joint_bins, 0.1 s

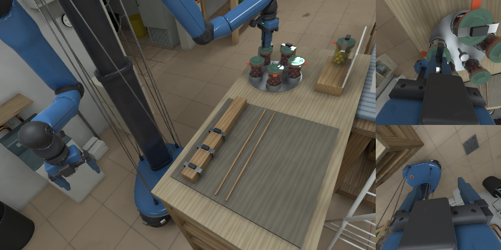R joints 17 -16 128 0 -112 -17, 315 -287 135, 0 0 -100, 0 -100 0, 94. L joints 81 19 87 0 -107 -2, 154 681 136, 0 0 -100, 98 -20 0, 15. Torso joints 830. Base. Camera 871 -75 719, -65 23 -73, 51 84 -19

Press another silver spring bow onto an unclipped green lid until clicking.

127 128 128 128 128 129 255 128 128 127 128 129 128 108 128 128 128 128
